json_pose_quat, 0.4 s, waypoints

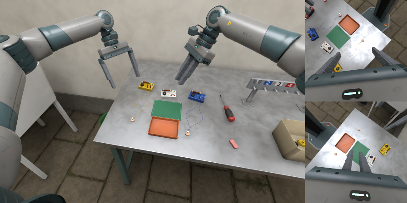R 673 69 220, -23 37 -90, 83 56 2, 23. L 647 321 184, -22 -38 -90, -85 53 -1, 128. Camera 135 26 609, 68 21 -71, 30 -95 0
{"right": {"position": [0.673, 0.069, 0.220], "rotation": [0.193, -0.453, -0.863, -0.112], "gripper": 0.023}, "left": {"position": [0.647, 0.321, 0.184], "rotation": [0.192, 0.474, -0.852, 0.114], "gripper": 0.128}}

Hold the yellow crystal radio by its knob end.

{"right": {"position": [0.722, 0.119, 0.173], "rotation": [0.243, -0.612, -0.722, -0.212]}, "left": {"position": [0.734, 0.328, 0.135], "rotation": [0.228, 0.637, -0.704, 0.216]}}
